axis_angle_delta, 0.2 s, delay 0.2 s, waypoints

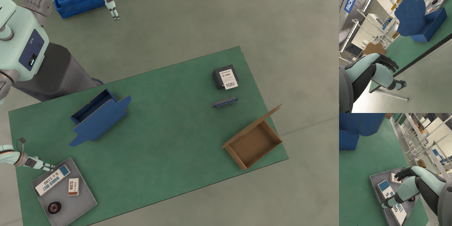R 345 -518 131, -1 1 -100, 97 -24 -1, 73, tips 12 -4 105, 18 82 106, 3 82 105. L 446 321 243, 12 -12 -98, -69 70 -18, 36, tips 12 -14 105, 18 -64 105, 4 -63 105. Base. Camera 951 -371 1259, -6 24 -97, 96 27 0

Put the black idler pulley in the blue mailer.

right position: 3.7 -9.4 -1.0; rotation: -0.11 -0.01 -0.99 5.3; gripper: 7.3; thumb: 0.0 0.1 0.0; index: 0.0 0.0 0.0; middle: 0.0 0.0 0.0
left position: 0.0 0.1 0.0; rotation: 0.15 -0.32 -0.94 0.4; gripper: 3.7; thumb: 0.0 0.0 0.0; index: 0.0 0.0 0.0; middle: 0.0 -0.1 0.0
base: 0.0 0.0 0.0
